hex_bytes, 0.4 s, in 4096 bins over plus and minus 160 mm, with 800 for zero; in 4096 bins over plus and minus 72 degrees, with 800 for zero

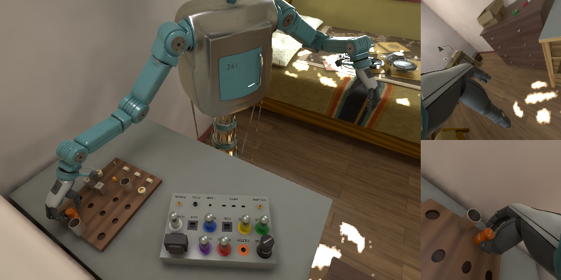R -504 738 422, -1 100 -1, -62 -1 -79, 37, tips 15 21 124, 24 73 125, 6 73 125. L 614 611 851, 0 100 0, -47 0 88, 96, tips 15 12 123, 21 -106 124, 4 -106 125. Base. Camera 816, -2 70 72, 100 3 0

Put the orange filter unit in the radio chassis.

800800800800800800CB780185C8018017BB8028007BB802800800800800800800000800800800800800800800800800800800800
